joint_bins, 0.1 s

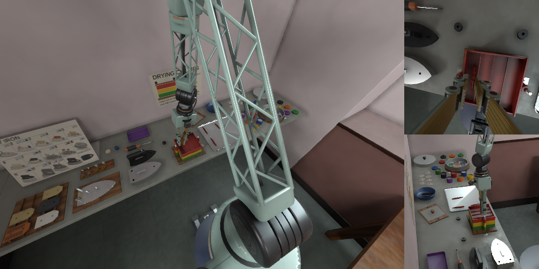R joints 3 38 130 45 17 -47, 602 38 139, 0 20 -98, -1 -98 -20, 17. Torso joints 252. Base. Head -28 49. Camera 48 174 838, 58 -31 -75, -47 -88 0

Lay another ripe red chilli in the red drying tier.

133 127 125 118 132 134 25 128 128 128 128 128 128
